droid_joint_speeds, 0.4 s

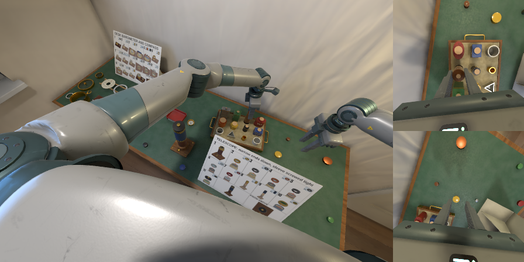R joints 65 57 -84 104 -107 78 -50, 557 -358 178, 1 0 -100, -99 -15 -1, 41. L joints 72 -6 -101 43 89 -63 -31, 706 -104 109, 3 -15 -99, -98 -17 0, 35. Torso joints 884. Base. Camera 120 19 812, 46 17 -87, 34 -94 0

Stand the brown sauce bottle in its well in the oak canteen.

[0.00, 0.00, 0.00, 0.00, 0.00, 0.00, 0.00, 0.68, -0.03, -0.02, 0.00, -0.04, -0.01, 0.02, -0.02, 0.80, 0.000, 0.000, 0.000, 0.000]
